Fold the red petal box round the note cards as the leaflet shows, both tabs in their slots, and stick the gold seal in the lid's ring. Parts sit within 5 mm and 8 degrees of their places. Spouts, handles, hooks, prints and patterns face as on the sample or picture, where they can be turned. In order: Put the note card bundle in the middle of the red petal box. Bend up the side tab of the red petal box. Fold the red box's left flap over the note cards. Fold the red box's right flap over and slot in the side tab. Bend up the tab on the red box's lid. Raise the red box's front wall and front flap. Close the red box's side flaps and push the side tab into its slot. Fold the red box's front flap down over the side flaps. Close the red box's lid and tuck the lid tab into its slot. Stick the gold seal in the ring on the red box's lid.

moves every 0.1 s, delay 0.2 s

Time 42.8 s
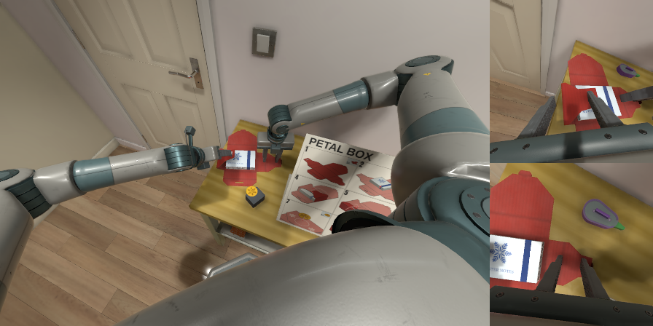C556 R528664368501599514600500496041e605564354 L476656369533573560592462496073e379590292 E478555

L517497499500501506500
L518497498500501504500
L516499498
hold
L510505499
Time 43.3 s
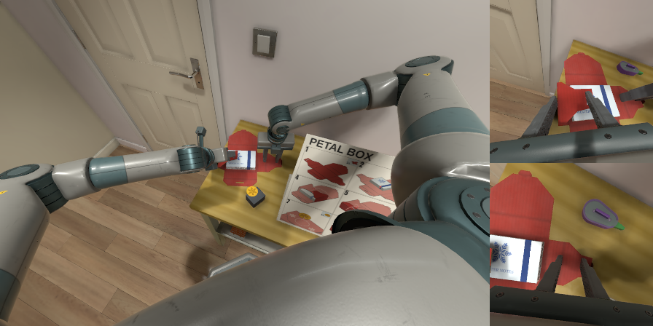C556 R528664369501599514600500496041e606564354 L480655369526575561595470496066e386591297 E478555

hold
hold
hold
L502502499499501499510
L500498499499501500503
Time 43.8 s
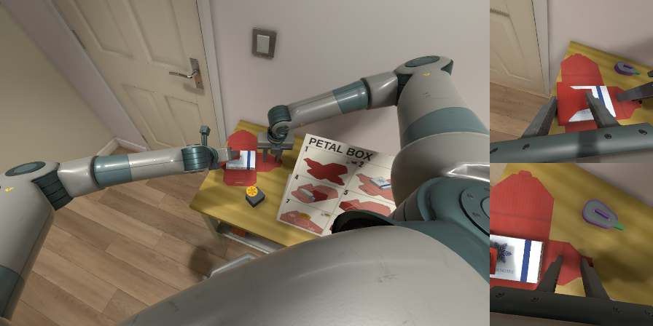C555 R528664369501599514600500496041e605564355 L482654369525575562596471496066e388591298 E478555

L498492500499501505500e505485510
L495485500500500511500
L495485500500500514500
L495489499500500513500
L490497500500500506500
